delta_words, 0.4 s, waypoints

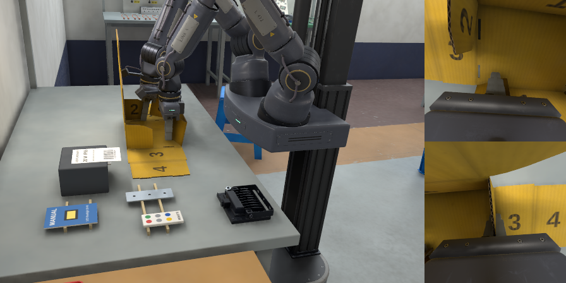R -212 506 1298, -17 99 -4, -25 0 97, 2. L -108 501 1130, -1 100 0, -25 0 97, 0. Base. Camera 523, 2 41 91, 100 -6 0

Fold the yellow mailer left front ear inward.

R down 4 tipaway 0 close 2 L left 4 down 1 near 32 cw 1 B500499500
